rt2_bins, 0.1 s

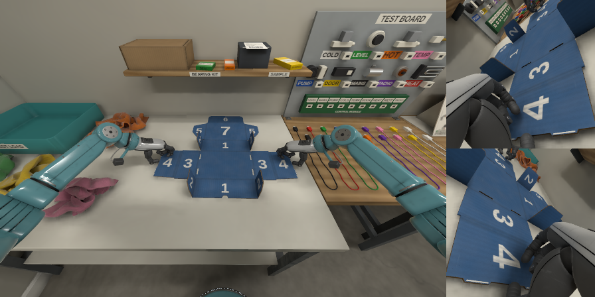R 603 -273 805, 9 10 -99, 51 85 13, 20, tips 16 22 108, 17 70 108, 6 43 74. L 612 255 807, 9 -11 -99, -48 86 -14, 20, tips 16 -22 108, 17 -70 107, 6 -44 75. Base. Head 0 44. Camera 183 0 1287, 72 0 -69, 0 -100 0

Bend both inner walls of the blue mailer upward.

0 128 130 133 127 126 126 207 128 128 128 128 128 128 128 128 128 129 126 134 128 124 128 208 128 128 128 128 128 128 128 128 128 128 128 128 128 128
